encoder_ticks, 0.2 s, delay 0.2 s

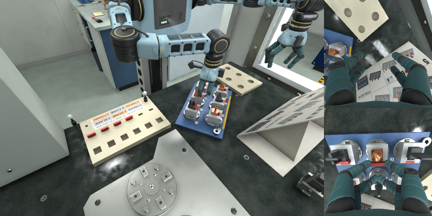R joints 81 28 -87 94 -97 89 126, 476 -72 96, -1 0 -100, -50 86 1, 25, tips 19 -21 130, 19 21 131, -19 4 126, -19 -6 126. L joints 93 27 -83 59 -92 98 81, 600 201 200, 0 0 -100, 66 75 0, 60, tips 19 38 131, 19 -38 131, -19 -38 131, -19 38 131. Torso joints 726. Base. Camera 819 -531 548, -59 39 -71, 57 82 -2
2974,2365,1053,3115,939,3059,3478,25,19,-21,130,19,21,131,-19,4,126,-19,-6,126,3103,2358,1103,2725,996,3165,2970,60,19,38,131,19,-38,131,-19,-38,131,-19,38,131,726,0,0,2048

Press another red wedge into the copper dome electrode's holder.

2972,2365,1052,3115,937,3057,3478,11,19,0,122,19,-13,114,-19,-10,117,-19,9,117,3103,2358,1103,2725,996,3165,2970,59,19,38,131,19,-38,131,-19,-39,131,-19,38,131,726,0,0,2048
